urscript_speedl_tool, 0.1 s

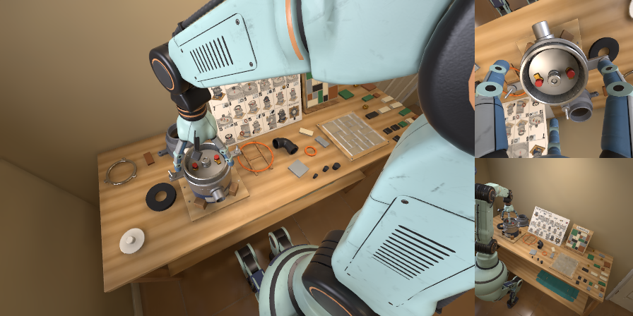R -94 415 296, -1 100 0, -92 -1 38, 142, tips 0 -82 147, 70 40 147, -71 41 147. Base. Camera 637, 0 83 55, 100 0 0

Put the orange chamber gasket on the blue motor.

speedl(in_tool([-0.059, -0.116, 0.004, 0.00, 0.00, -0.52]), a=5)
rq_move(0)
set_thumb([0.000, -0.032, -0.024])
set_index([0.030, 0.015, -0.018])
set_middle([-0.036, 0.019, -0.027])
set_base([0.000, 0.000, 0.00])
